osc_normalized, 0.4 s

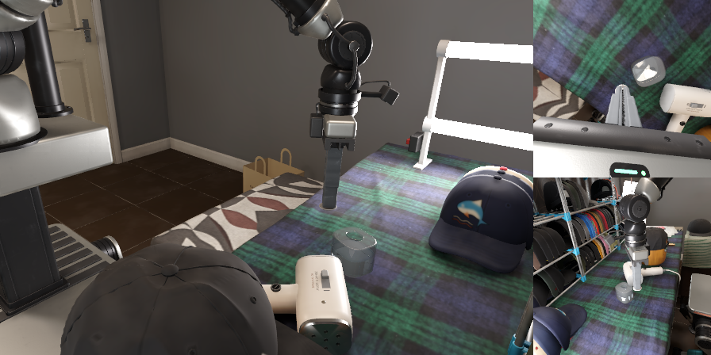R 469 370 103, 0 0 -100, 57 -82 0, 2. Camera 767 -202 417, -57 72 -40, 78 62 2

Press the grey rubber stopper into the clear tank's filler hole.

[0.199, -0.058, -0.003, -0.002, 0.004, 0.455, 1.00]
